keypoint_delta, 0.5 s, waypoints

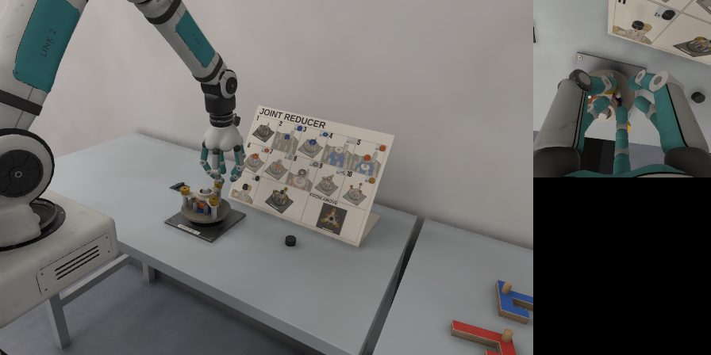R -89 440 922, 6 100 8, 33 6 -94, 37, tips 0 -27 147, 25 -8 147, 15 21 146, -16 21 147, -25 -8 146. Base. Camera 565, 2 43 90, 100 -5 0

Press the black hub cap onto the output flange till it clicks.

R607510385574471544540495533t500501500i501500500m500500500r500501500l500500500 B500500500
